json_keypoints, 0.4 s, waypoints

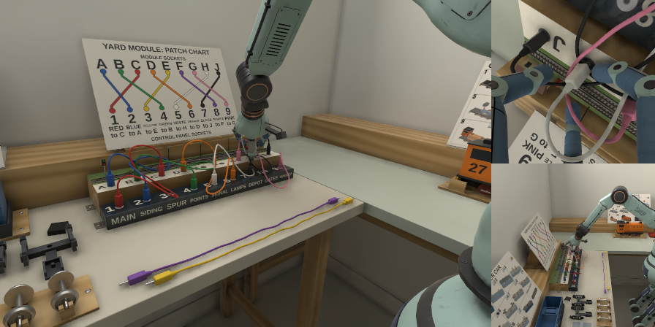R 624 -162 91, 48 -38 -79, 23 92 -30, 46, tips 0 -31 147, 27 15 147, -27 16 147. Base. Camera -39 349 326, 76 -56 -33, -58 -81 4
{"arm": {"points": [566.3, -116.1, 186.1, 615.9, -192.5, 101.2, 631.4, -131.4, 81.1], "thumb": [0.0, -31.1, 146.7], "index": [27.1, 14.5, 146.7], "middle": [-27.3, 15.6, 146.9]}, "base": [0.0, 0.0, 0.000]}

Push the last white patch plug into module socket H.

{"arm": {"points": [583.4, -116.2, 186.0, 633.1, -192.7, 101.3, 648.6, -131.3, 81.0], "index": [27.3, 15.8, 146.9], "middle": [-27.3, 15.7, 146.8]}, "base": [-0.6, 0.1, 0.000]}
